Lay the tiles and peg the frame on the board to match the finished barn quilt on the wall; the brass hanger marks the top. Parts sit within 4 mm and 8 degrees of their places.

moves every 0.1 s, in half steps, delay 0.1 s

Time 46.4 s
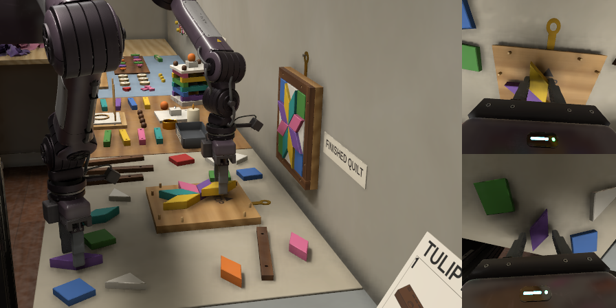C519 R425647522500600501554500416054e451532461 L495642601500600500522500403037e462528650

R498506500 L494504501
R498504502 L494500501500500500510
L496500501500500500507
L498502502
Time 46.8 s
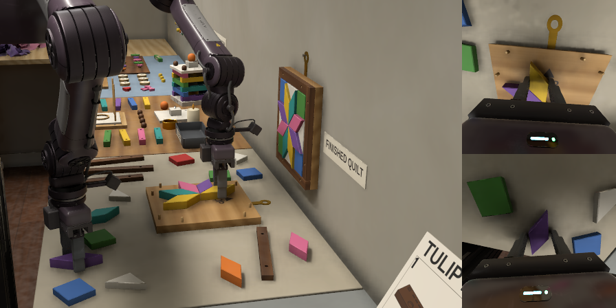C519 R425648522500600500554500416044e451533461 L494643600500600500522500403037e462528650

hold
hold
R498498502498500500494
hold
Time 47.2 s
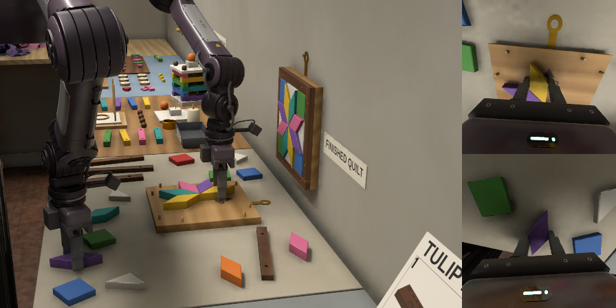C519 R425648522500600501554500416037e451533461 L494644600500600500522500403044e462529650

R498494502500500500500
R498486500
R496472499 L498492502
R498460502500498500500 L498486502
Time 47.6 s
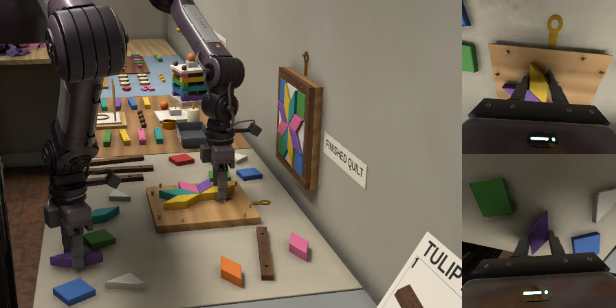C519 R425647522500600500554500416037e451532461 L494644601500600500522500403044e462529650

R508454512500490500500 L498474502e505480503
R520452523500482500500 L495464503500500500510
R531462536500474500500 L487462513500498500500
R541476546498468500500 L474466527500496500500
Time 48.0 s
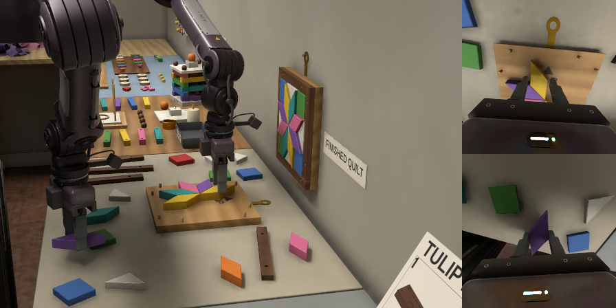C519 R428637525500600501560501420037e451527458 L494639601500600500522500403044e463525652

R551488556498466500500 L456478542498494500500
R556496560500466500500 L444492551498494500500
R558498560500466500500 L433498561500494500500
R556498562498466500500 L426498566500494500500
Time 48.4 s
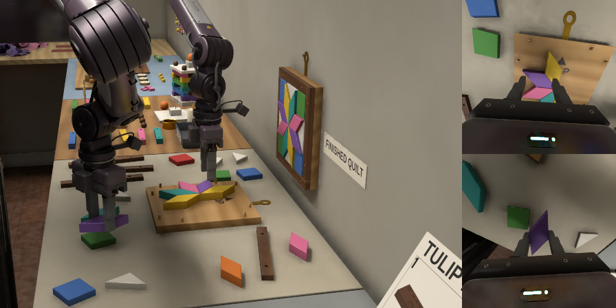C519 R439634536500600501578500438037e460533467 L486634609501600500526499403054e459521664

R556498562498466500500e556520570 L424500567500494500500
R558498562500464500500 L426500568500492502500
R558500560500464500500 L430500565500492502500e455484558
R556500560500466500500 L439500554500494500500
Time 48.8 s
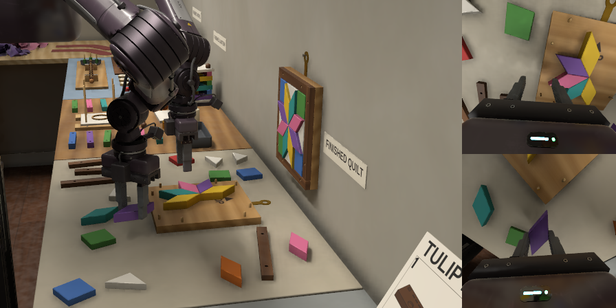C519 R452634549500600500592500461037e471537481 L470634624500600500531500405054e449520680

R558498560500466498500 L454500541500496500500
R558498560500466498500 L467500528500496500500
R558498560500466500500 L482500515
R558498560500466500500 L493500505
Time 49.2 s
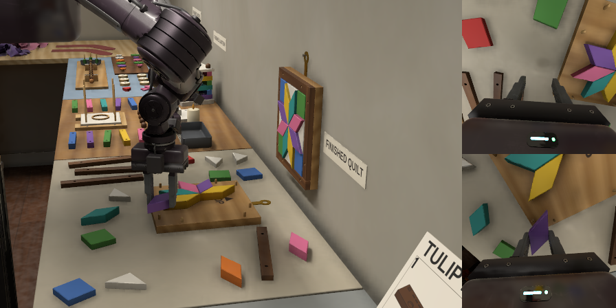C519 R466634563500600500599500486037e479538495 L460634633501600499535499406054e440517689

R553500555500466500500
R547502547500468500500
R533506534502472498500
R522510523502478498500
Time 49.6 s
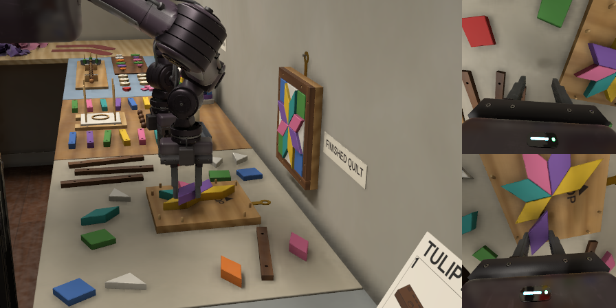C519 R479635576500600500599500515037e484536509 L459634634500600499535499406054e440517689

R510510510500488500500
R503504503
L498498500
R498500498
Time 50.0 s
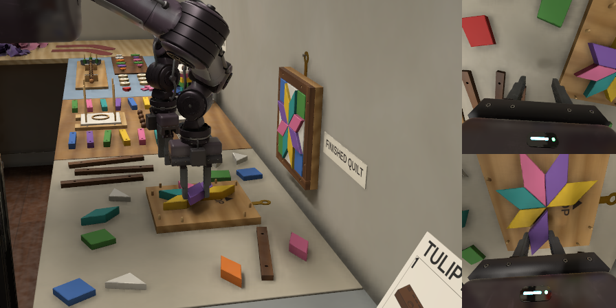C519 R481637579500600500597500522037e484537511 L459634634500600499535499406054e440517689

hold
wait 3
L499498496
R499498496
hold
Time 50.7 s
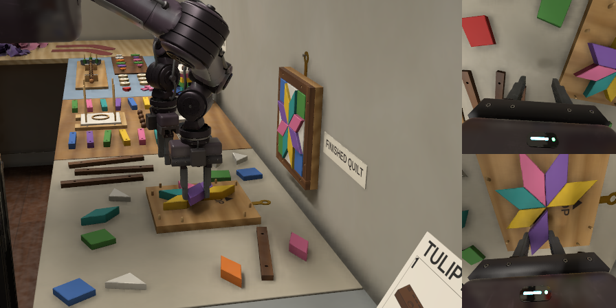C519 R481637579500600500598500522037e484537511 L459634634500600499535499406054e440517689

L498500498
hold
hold
R498510498
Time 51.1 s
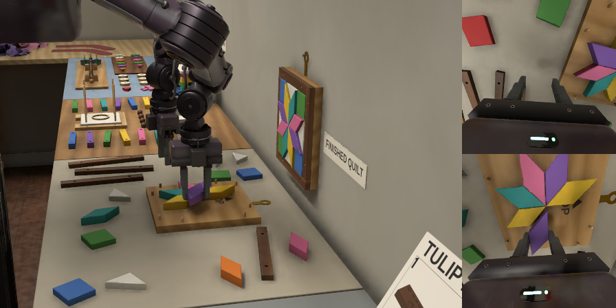C519 R481637578500600500598500522037e484537511 L459634634500600499535499406054e440517689

R498520498 L497498495
R498524498 L490498481
R498524500 L479498465
R498520500 L469498444
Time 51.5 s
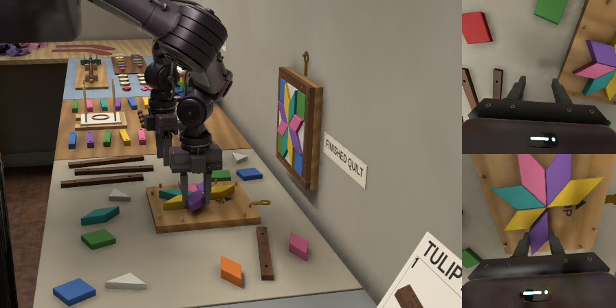C519 R481641578500600500598500522037e484538512 L458634631500600499535499406054e440518688

R498512502 L463498426
R498504502 L454500412
R498500502500500500510 L451500405
R498500500500500500507 L450498403e542542421
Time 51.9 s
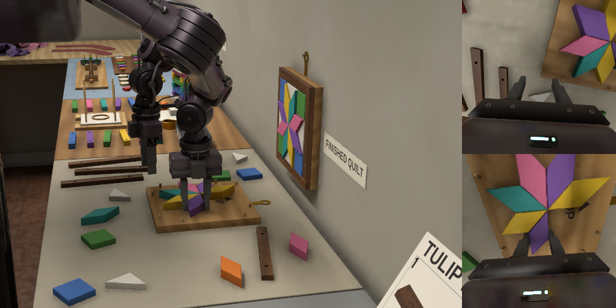C519 R481644579500600500598500522037e483539513 L449634614500600499535499406054e447524680

R498502500 L448498401e540542413
L448500402
L449500405
L452504412
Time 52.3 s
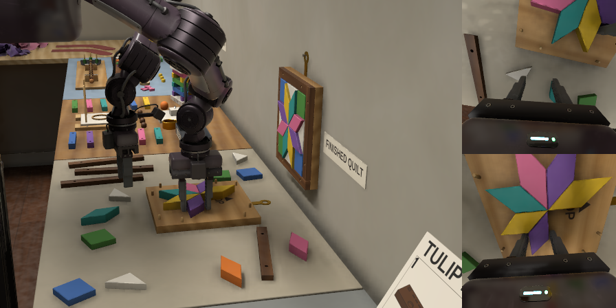C519 R481644579500600500597500522044e483540513 L437634590500600499535499406054e455537657

L458512423
L468516442
L478516460
R500494500 L488510481500500500500
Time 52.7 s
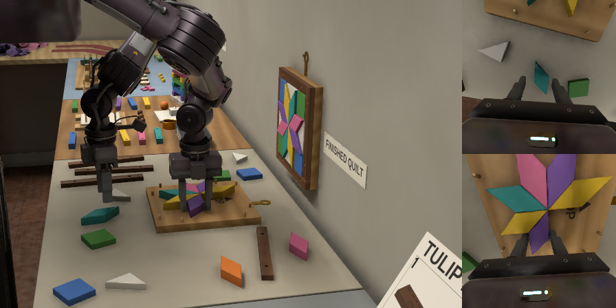C519 R481644579500600500597500522044e483540513 L430637577500600500535500406054e455543644

R500486502 L493504494
R498474502
R498464500500500498510
R510460490500504498500
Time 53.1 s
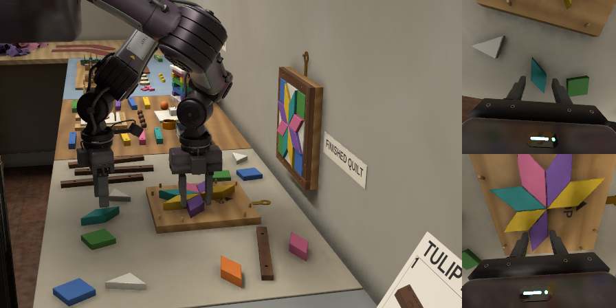C519 R481639579500600500597500522044e484538512 L429638576500600500535500406054e455545641

R525464479500508500500 L498500500
R542478466500510502500
R556492459500512500500
R566498451500514500500
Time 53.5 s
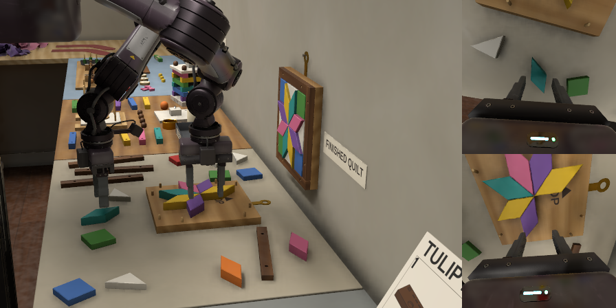C519 R489634573500600500599500516054e485534507 L429638576500600500535500406054e455545641

R572500444500514500500
R574498443500514500500
R574498445500514500500
R574498445500514500500
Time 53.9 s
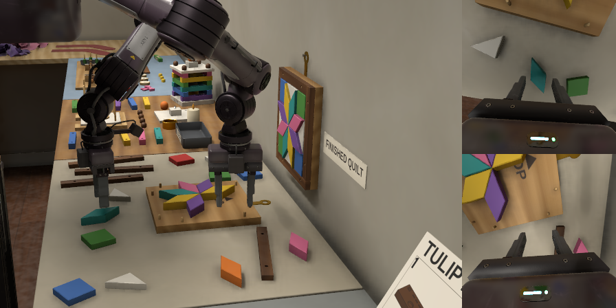C519 R505634561500600500600500505054e484531499 L429638576500600500535500406054e455545641

R574498445500514500500
R574498445500514498500
R574498445498514498500
R568504450498514500500
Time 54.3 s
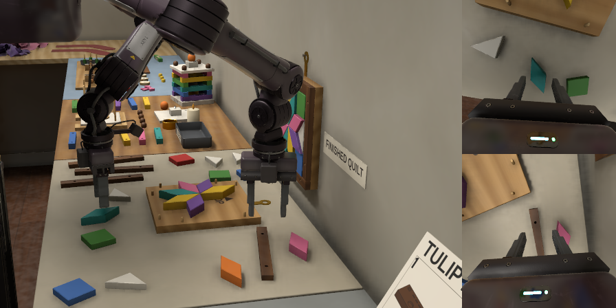C519 R524634547500600500600500493054e484528496 L429638576500600500535500406054e455545641

R559510458500514500500
R544514467500512500500
R528514477500510498500
R513510488
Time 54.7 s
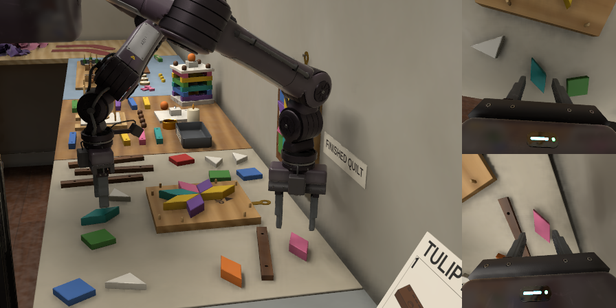C519 R534637539500600500599501485054e485528499 L429638576500600500535500406054e455545641

hold
R498498502
R498498502
hold
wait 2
